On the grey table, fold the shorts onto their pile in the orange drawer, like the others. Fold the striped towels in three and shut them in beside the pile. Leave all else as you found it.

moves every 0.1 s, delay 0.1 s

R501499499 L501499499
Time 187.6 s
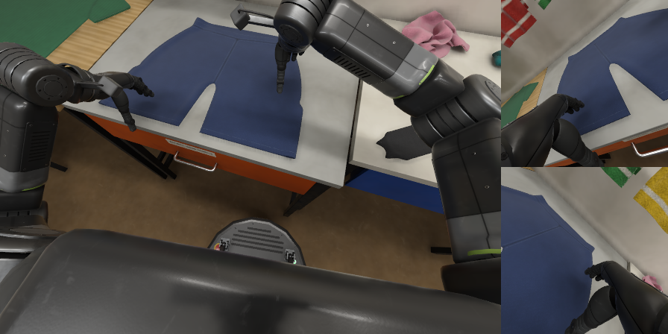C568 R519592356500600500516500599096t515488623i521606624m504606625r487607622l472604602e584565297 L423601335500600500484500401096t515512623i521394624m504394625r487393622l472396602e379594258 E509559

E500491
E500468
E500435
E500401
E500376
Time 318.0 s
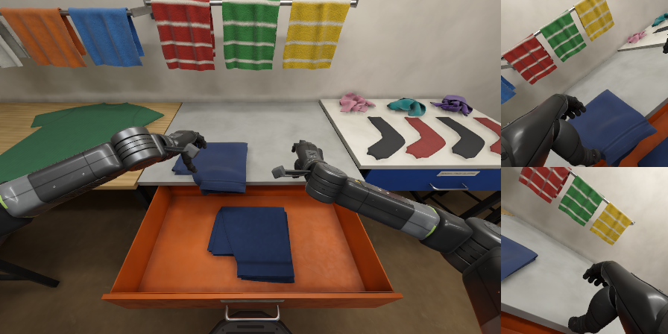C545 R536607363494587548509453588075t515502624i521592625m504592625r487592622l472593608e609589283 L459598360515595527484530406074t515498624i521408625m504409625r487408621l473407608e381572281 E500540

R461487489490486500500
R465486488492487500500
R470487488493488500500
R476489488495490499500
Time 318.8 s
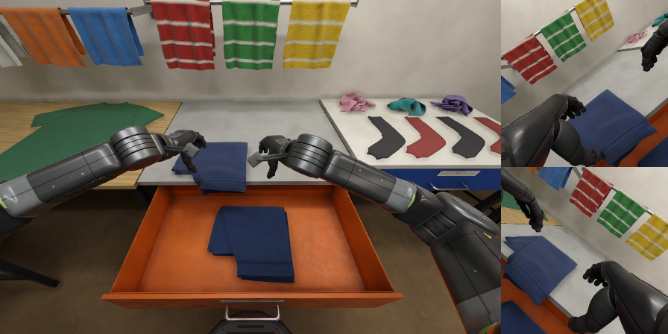C545 R512599355484595527481470594075t515502624i521592625m504592625r487592622l472593608e597585295 L459598360515595527484530406074t515498624i521408625m504409625r487408621l473407608e381571281 E500540

hold
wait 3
R501499499
R502499498
hold
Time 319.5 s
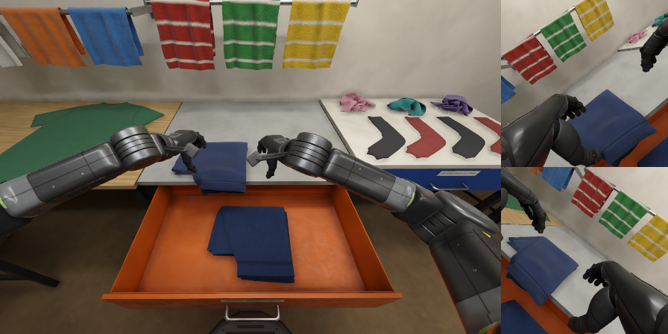C545 R512599354484595526480471594075t515502624i521592625m504592625r487592622l472593608e597584295 L459598360515595527484530406074t515498624i521408625m504409625r487408621l473407608e381571281 E500540

R501499499
hold
hold
B501501500
B506509500
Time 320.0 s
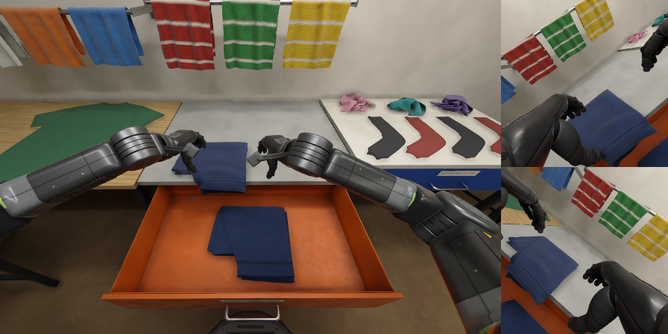C545 R512599354484595526480471594075t515502624i521592625m504592625r487592622l472593608e597584295 L459598360515595527484530406074t515498624i521408625m504409625r487408621l473407608e381571281 E500540

B513520500
B521532501
B528542501
B531548501
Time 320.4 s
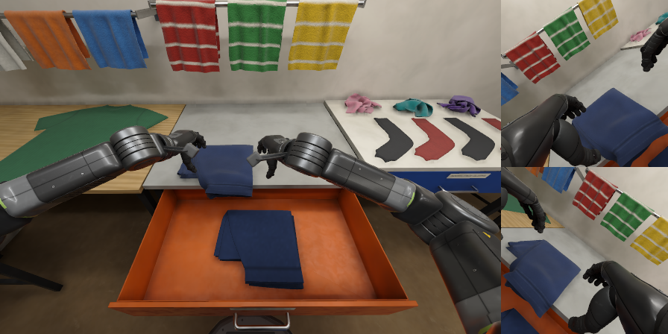C545 R511599355484595526480471593075t515502624i521592625m504592625r487592622l472593608e597585295 L458597360515595528484530406074t515498624i521408625m504409625r488408621l473407608e382572281 E500540

B532549501
B530546501
B526540501
B520530501
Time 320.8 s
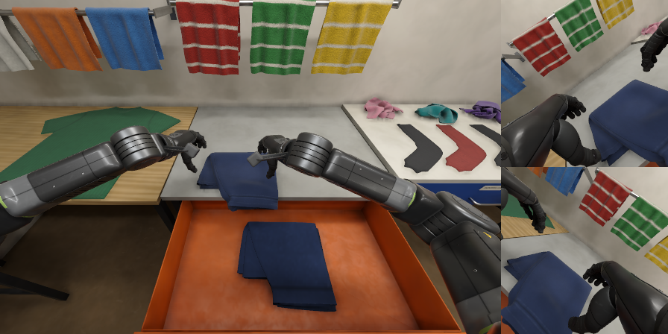C545 R512599354484595526480471594075t515502624i521592625m504592625r487592622l472593608e600584293 L460598359516595527484529406074t515498624i521408625m504409625r488408621l473407608e385571279 E500540

B513519501
hold
hold
hold
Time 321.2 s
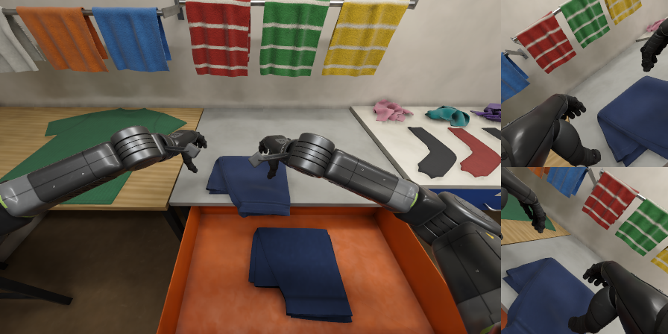C545 R513599354484595526480471594075t515502624i521592625m504592625r487592622l472593608e599584294 L460598359516595527484530406074t515498624i521408625m504409625r488408621l473407608e383571281 E500540

hold
hold
hold
hold
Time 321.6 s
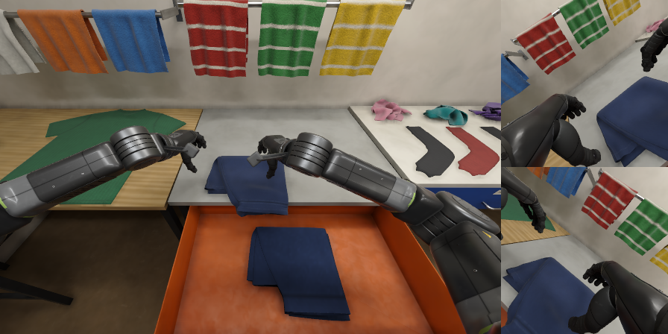C545 R512599354484595526480471594075t515502624i521592625m504592625r487592622l472593608e597584295 L459598360515595527484530406074t515498624i521408625m504409625r488408621l473407608e381571281 E500540

hold
hold
hold
R507501518497501499500t500504500i500498500m500499500r500499500l500496501 L511502515497499501500t500497500i500502500m500501500r500501500l500501500
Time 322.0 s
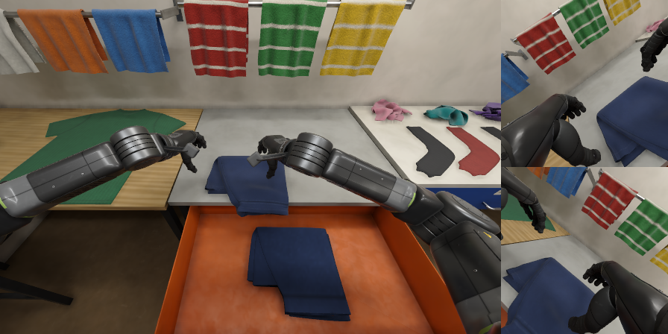C545 R512599354484595526480471594075t515502624i521592625m504592625r487592622l472593608e597584295 L459598360515595527484530406074t515498624i521408625m504409625r488408621l473407608e381571281 E500540

R514504537493502498500t500506500i500495500m500495500r500495500l500495502 L522506531493499502500i500501500r500506500l500505501
R517508544492503498500i500495500 L528509538492499502500t500487500i500506500m500504500l500504501
R516511541492503499500t500505500i500498500m500499500r500496500 L525511536492499502500t500497500i500503500m500502500r500502500
R514512537493503499500t500515500i500493500m500497500l500499500 L521514532492498502500t500492500i500505500m500503500r500501500
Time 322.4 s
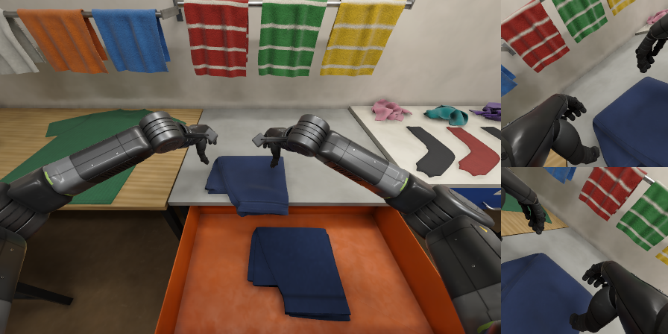C545 R517602368487598517482481596065t515507624i521587625m504587625r487588622l472589609e594582297 L467601371513597518485520403064t515490624i521412625m504411625r488413621l473411609e392572291 E500540

R511513533493503498500t500500501i500499500m500498500l500501500 L518516529493498502500t500503500i500501500m500503500r500501500
R509517531493504498500l499503499 L516518527493498502500i500501500
R508520530493504498500t500493500l499504499e479494511 L514520526492499502500e536498519
R507521527492503498500 L511522524492499502500e534498516
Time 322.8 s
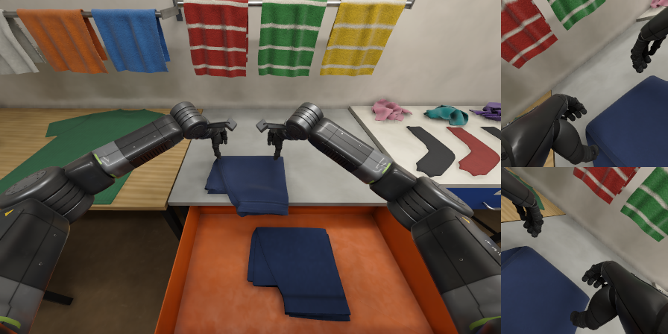C545 R522609382490599506487492599061t515509625i521585625m504586625r487587622l472588609e588581301 L475609383510599507486508401062t515491624i521414625m504414625r488413621l473411609e407573302 E500540

R505522524493503498500 L509523523493498502500
R503524520494502498500 L505525520495498502500
R501526518496502498500 L503526517496499501500
R500531515l500499500 L500531514
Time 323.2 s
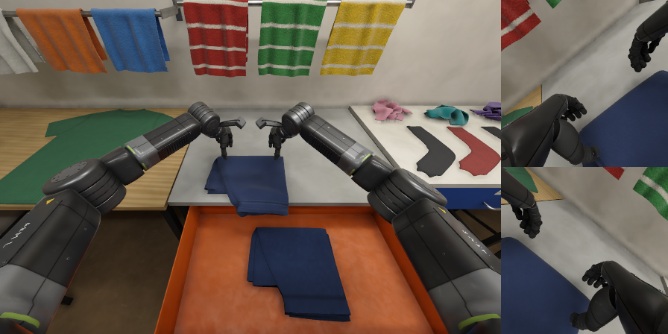C545 R524619392493600496490503599063t515508624i521586625m504586625r487587622l472590609e578579305 L478619392507600496488497401063t515492624i521414625m504414625r488414621l473411609e421573307 E500540

R499533511 L499532511
R500522505l501498500 L499522506
R500507501
hold
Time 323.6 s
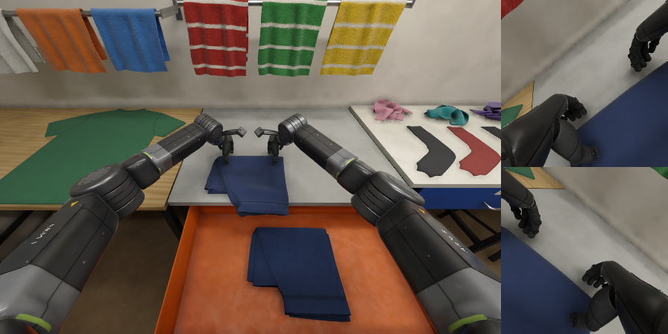C545 R524630396494600495491504599063t515508624i521586625m504586625r487587622l473588609e570582306 L478630397507600495488496401063t515492624i521414625m504414625r488414621l473411609e429577308 E500540

L500499498
hold
hold
hold
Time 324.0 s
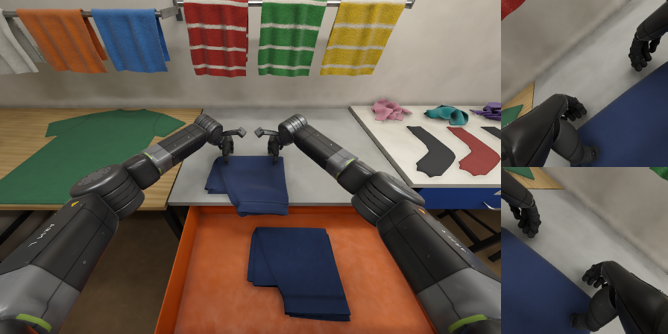C545 R524630396494600496491504599063t515507624i521586625m504586625r487587622l473588609e570582306 L478630397507600495488496401063t515492624i521414625m504414625r488414621l473411609e429577308 E500540

R499499499
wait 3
Rt500501500
hold
hold
R500501499 L500501498
R500504498 L500504498
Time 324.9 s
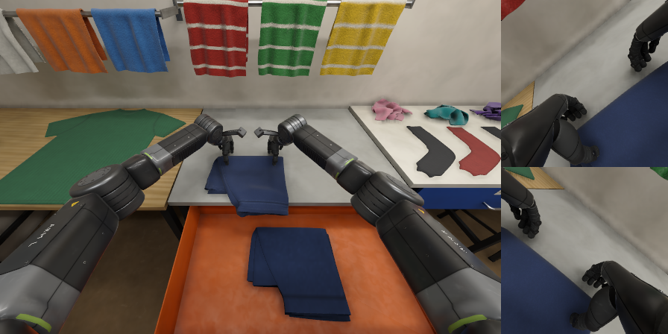C545 R524630396494600496491504599063t515508624i521586625m504586625r487587622l473588609e570582306 L478630397507600495488496401063t515492624i521414625m504414625r488414621l473411609e429577308 E500540

R500506497 L500506497
R500507497 L501506498
R501507498 L501506498
R500506498 L500505498
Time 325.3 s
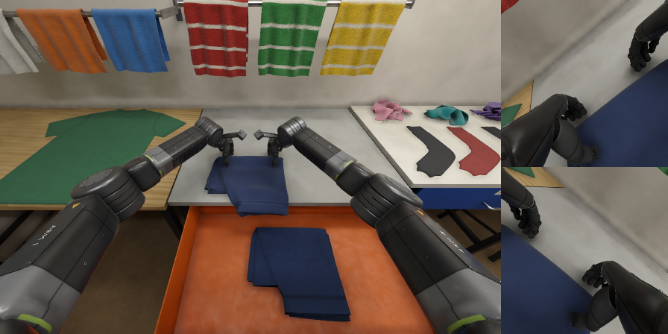C545 R524633396494600495491504599063t515508624i521586625m504586625r487587622l473588609e570583305 L478633396507600495489496401063t515492624i521414625m504414625r488414621l473411609e429579308 E500540

R500504498 L500504497
L500504498
hold
hold
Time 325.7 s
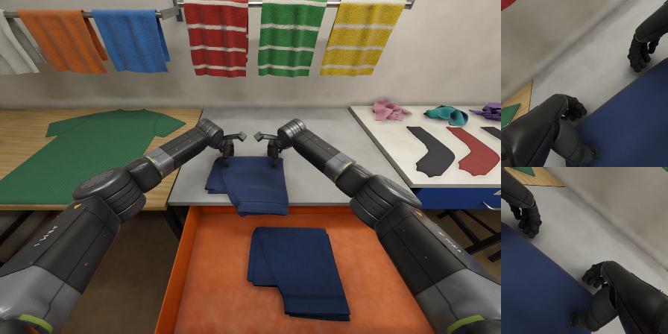C545 R524634396494600495491504599062t515509624i521586625m504586625r487587622l473588609e570584306 L478634397507600495488496401062t515491624i521414625m504414625r488414621l473411609e429579308 E500540

hold
R500503497t499505500i500495500m500495500r500495500l500494500 L499503497t501495500i500506500m500505500r500505500l500506500
R500503496 L499503495
R500503495t500505500i500495500m500495500r500495500l499495500 L499503495t501495500i500505500m500505500r500505500l500505500
